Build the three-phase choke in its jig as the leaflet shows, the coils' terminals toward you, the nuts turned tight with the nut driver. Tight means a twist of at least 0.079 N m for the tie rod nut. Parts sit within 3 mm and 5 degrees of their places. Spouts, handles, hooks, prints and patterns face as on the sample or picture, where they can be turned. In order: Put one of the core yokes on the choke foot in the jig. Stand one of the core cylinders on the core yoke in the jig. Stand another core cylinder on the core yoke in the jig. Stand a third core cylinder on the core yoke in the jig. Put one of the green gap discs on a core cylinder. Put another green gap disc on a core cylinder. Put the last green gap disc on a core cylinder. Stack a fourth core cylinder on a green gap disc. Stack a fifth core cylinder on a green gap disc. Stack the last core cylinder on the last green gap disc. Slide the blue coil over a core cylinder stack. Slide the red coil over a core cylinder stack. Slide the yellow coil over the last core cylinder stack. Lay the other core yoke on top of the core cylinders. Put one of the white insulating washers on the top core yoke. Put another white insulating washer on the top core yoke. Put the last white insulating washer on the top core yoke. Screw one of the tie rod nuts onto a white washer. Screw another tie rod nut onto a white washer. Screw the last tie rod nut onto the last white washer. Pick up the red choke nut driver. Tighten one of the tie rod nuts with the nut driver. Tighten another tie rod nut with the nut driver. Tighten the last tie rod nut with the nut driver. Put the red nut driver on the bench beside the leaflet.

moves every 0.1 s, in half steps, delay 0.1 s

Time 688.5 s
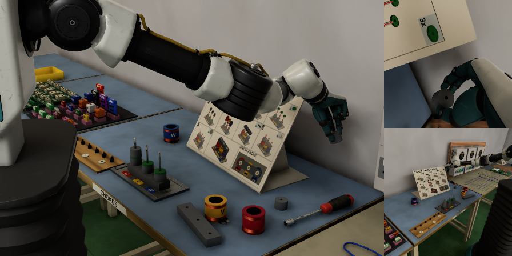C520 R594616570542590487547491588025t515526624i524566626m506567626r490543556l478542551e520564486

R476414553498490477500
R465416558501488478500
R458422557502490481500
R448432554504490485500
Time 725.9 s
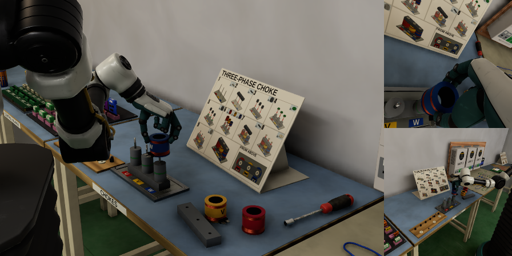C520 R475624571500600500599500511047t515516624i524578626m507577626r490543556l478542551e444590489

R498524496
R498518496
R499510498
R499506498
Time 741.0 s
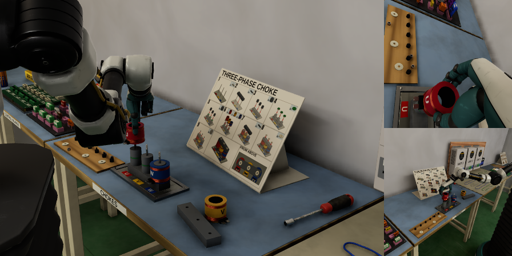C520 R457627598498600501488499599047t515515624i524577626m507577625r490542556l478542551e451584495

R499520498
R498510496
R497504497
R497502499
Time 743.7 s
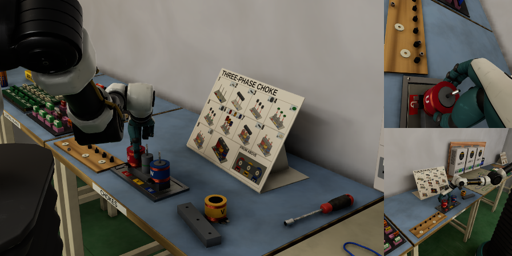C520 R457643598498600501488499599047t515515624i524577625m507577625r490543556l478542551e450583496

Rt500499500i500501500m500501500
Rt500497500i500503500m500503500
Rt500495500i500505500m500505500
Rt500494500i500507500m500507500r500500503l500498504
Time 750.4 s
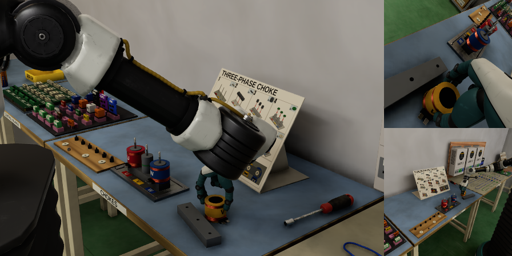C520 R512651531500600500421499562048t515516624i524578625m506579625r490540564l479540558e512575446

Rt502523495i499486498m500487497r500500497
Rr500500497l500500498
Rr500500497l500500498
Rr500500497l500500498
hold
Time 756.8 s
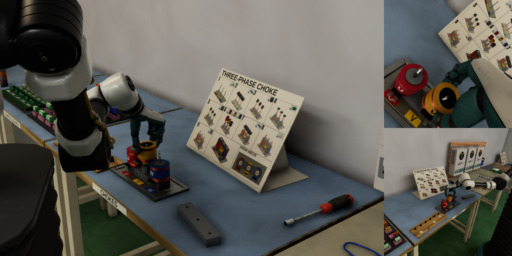C520 R466636584501600500562499578047t515515624i524577625m506578625r490542556l478542551e444593485

R497520499
R497520497
R498518496
R499514498
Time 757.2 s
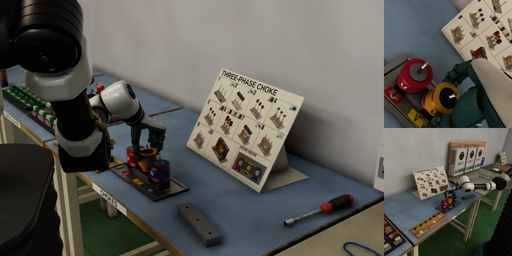C520 R466641585501600500562499578047t515515624i524577625m506578625r490542556l478542551e444593484

R499506498
R499498498
hold
hold
R499498498t501512499i499494499m500494499
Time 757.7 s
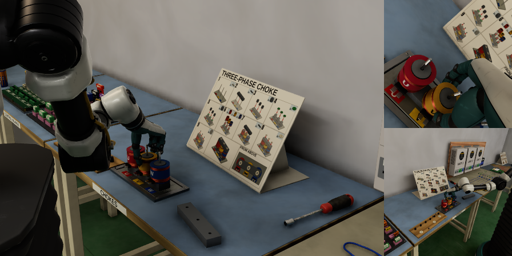C520 R466643585501600500562499578048t515515624i524577625m506578625r490542556l478542551e444593485

Rt500499500i500499500m500499500
Rt500498500i500502500m500502500
Rt500496500i500504500m500504500
Rt500495500i500508500m500507500r500499502l500499501
Ri500506500m500505500r501497503l501497503
Rt500498500r500499506l500499504
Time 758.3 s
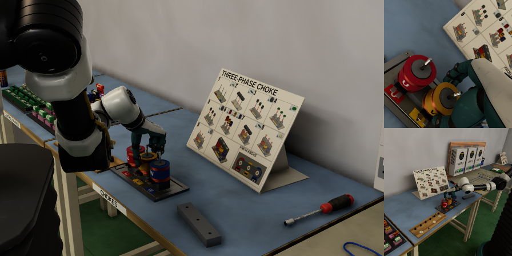C520 R466644585501600500562499578059t515509624i524583626m506584625r490542557l478541551e444593485

Rr500499504l500499503
Rl501499506
Rr500500502
Rt500501500r500500502
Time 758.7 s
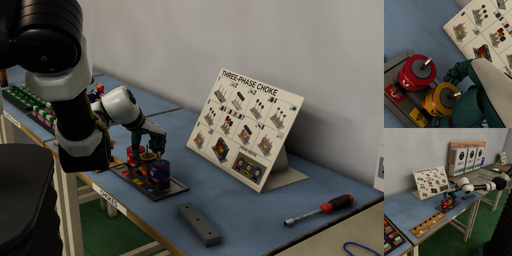C520 R466644585501600500562499578061t515508624i524585625m506585625r490540562l479539557e444593485

Rr500500502
Rr500500502
R497488497t500505500i500495500m500495500r500500503
R497472497r500500502
R499450498t500503500i499499500m500499500
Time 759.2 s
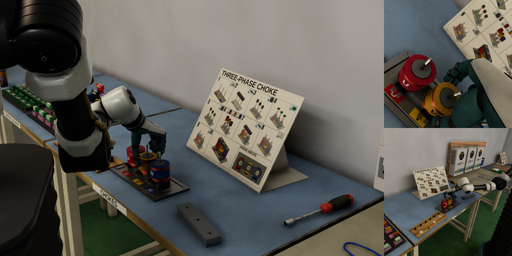C520 R466643585501600500562499578059t515510624i524584625m506584625r490540565l479539559e444593485

R499430498t500510499i499496500m500496499r500501498l500501499
R507424481500506500500t500503500i500497500m500498500r500501500l500501500
R522436452500514500500t500509499i500493499m500494499r500500498l500500498
R538458423500518500500t500496501i500501500m500501501r500500501l500500501
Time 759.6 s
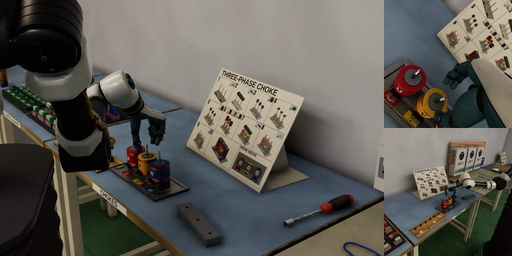C520 R466631584501600501563499577045t515518624i523579626m506579625r490541565l479539559e444593484

R544482409498520501500t500495500
R548498403498520501500l500500501
R549512405500518500500m500501500
R548520403500518500500
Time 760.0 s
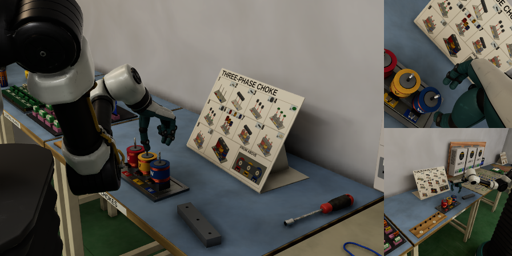C520 R477626564500600501575499567050t515514624i523579626m506579626r490541566l478539560e454602468

R545526407498516501500
R544530408498516501500
R545532411499516498500
R545538411499516498500
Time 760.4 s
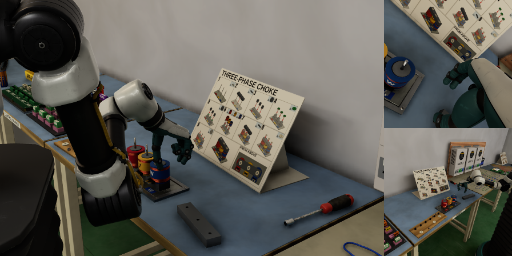C520 R485632547500600500581500559051t515514624i523579626m506580626r490541566l478539559e462606455

R543542412498518501500
R541542417498518501500
R539542423500518500500
R531538438500514500500
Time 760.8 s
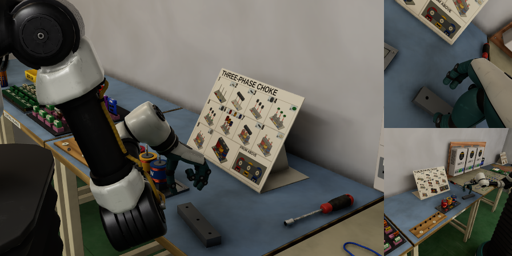C520 R495641529500600500588500548051t515514624i523579626m506580626r490541566l478539559e473605437

R521530455500512500500
R511516475500508500500
R504506489
hold
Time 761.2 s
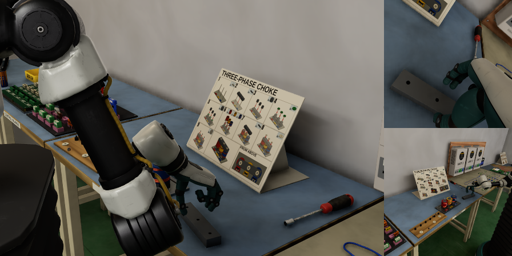C520 R501648518500600500592500540051t515514624i523579626m506580626r490541566l478539559e479602427

hold
hold
hold
R497500503
hold
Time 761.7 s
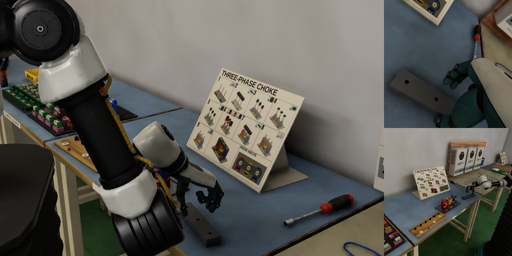C520 R501648518500600500592500540051t515514624i523579626m506580626r490541566l478539559e479602427

hold
hold
R499512503
R500526504
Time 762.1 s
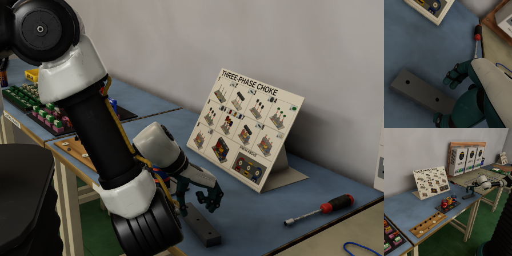C520 R501648519500600500592500540051t515514624i523579626m506580626r490541566l478539559e479603428

R499532503
R499530503499500498500
R496522502
R497514499
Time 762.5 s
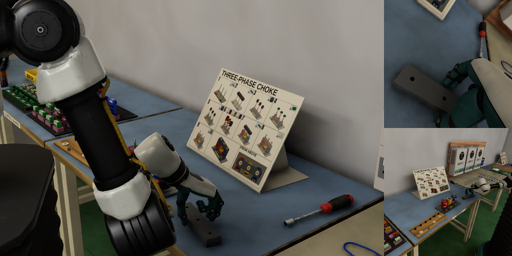C520 R501655519500600500592500540051t515514624i523579626m506580626r490541566l478539559e476604428

R497506499
hold
R498498501
hold
Rt500506500i500495500m500495500
hold
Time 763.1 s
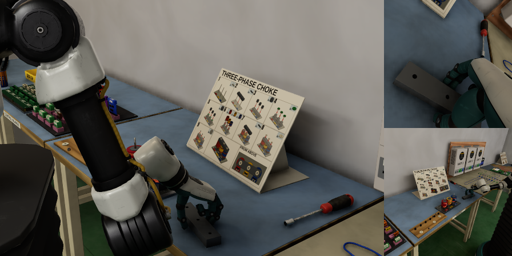C520 R501657519500600500592500540051t515514624i523579626m506580626r490541566l478539559e475604428

Ri500495500m500494500
Rt500504500i500495500m500494500
Rt500503500i500495500m500494500
Rt500503501i500494500m500499500
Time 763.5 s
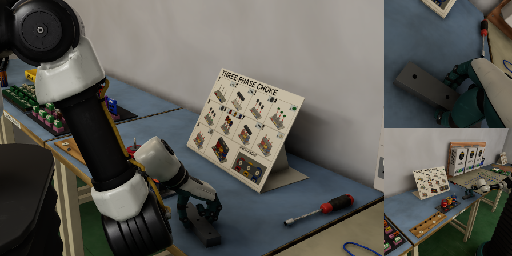C520 R501657519500600500592500540038t515520624i523573626m506573626r490541566l478539559e475604428

Rt500503500i500500499m500500499
Rt500506499i500496499m500495498
Rt501519495i499489497m500488496r500500498l501500498
Rt503531489i498481495m499481493r500500497
Rt503534487i498480494m499480492r500500497l501500497
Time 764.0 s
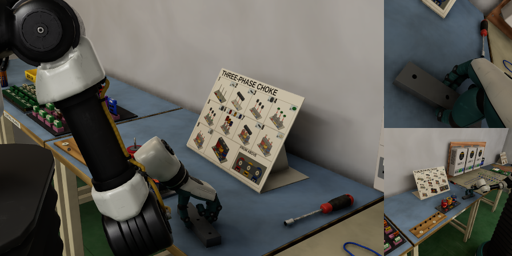C520 R501657519500600500592500540032t515524624i524571625m506571625r490541564l479539558e475604428

Ri498480494r500500497
Rm499480493r500500497l500500498
Rr500500497l500500498
Rr500500497l500500498
hold
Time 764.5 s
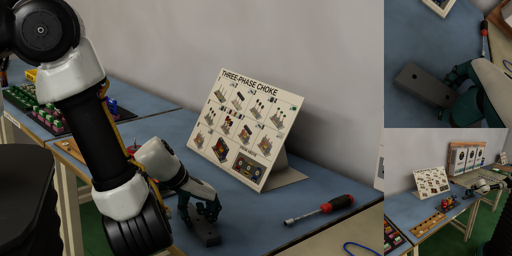C520 R501657519500600500592500540031t515524624i524571625m506571625r490540561l479539555e475604428

Rt504534487r500501497l500501498
R497494499
R497486499
R498474501r499501499l500501499
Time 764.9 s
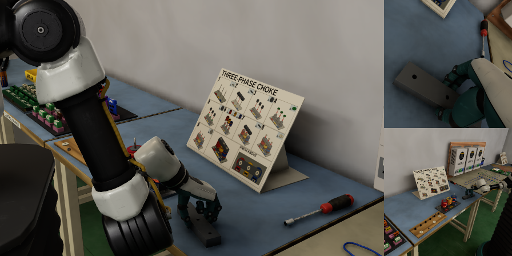C520 R501657519500600500592500540031t515524624i524570625m506571626r490541557l479540552e475604428

R498450505
R494428511500498500500
R486408528500496500500r500501499l500501499
R479402549500494500500
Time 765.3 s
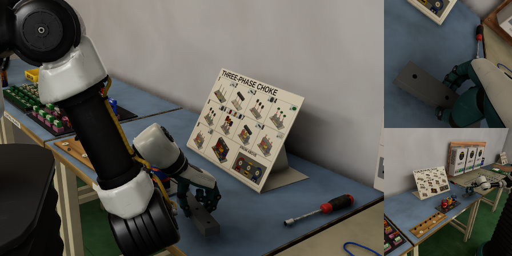C520 R500645521500600499591500541031t516523624i524570625m506570626r490542556l478542552e478603431

R470404569502494499500
R463416578500492500500
R460426586500492500500
R459436589500492500500
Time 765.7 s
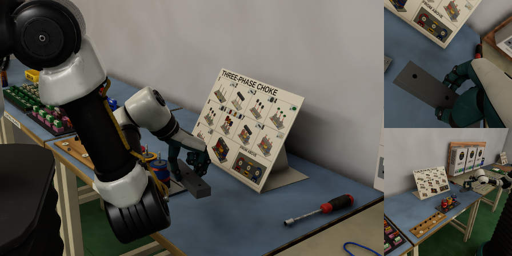C520 R493629537500600499589500546031t516523624i524570625m506570626r490543556l478542551e470605449

R458446592500492500500
R457454594500492500500
R456462597502492499500
R453470600502492499500
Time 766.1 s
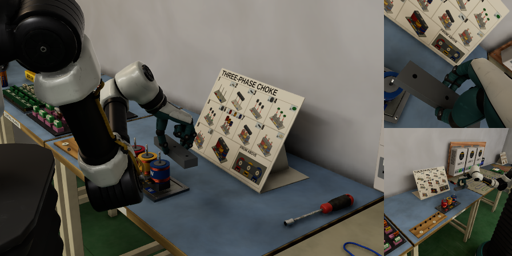C520 R485621557500600499586501551031t516523624i524570625m506570626r490543556l478542551e457601470

R453480600502492499500
R455488600503492501500
R458500596503492501500
R462508585502492499500t502535486
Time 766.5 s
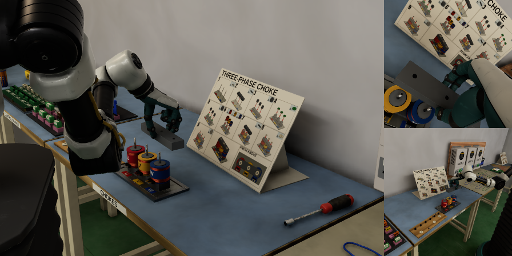C520 R476620578500600499583501556031t516523624i524570625m506570626r490543556l478542551e447591487

R469512562502492499500
R479508540
R490502518503498501500
hold
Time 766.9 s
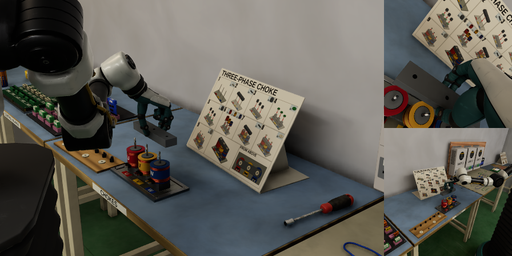C520 R471624589500600499581501559031t515523624i524570625m506570626r490543556l478542551e444585494

hold
hold
hold
hold
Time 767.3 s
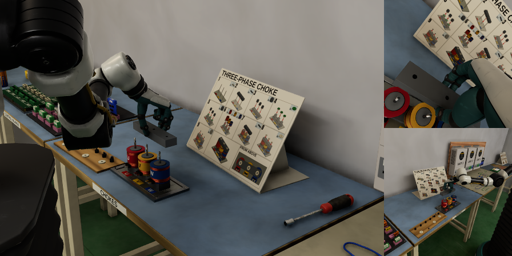C520 R471624589500600499581501559031t515523624i524570625m506570626r490543556l478542551e444585494

R498488496
hold
hold
hold
R486496489499500498500
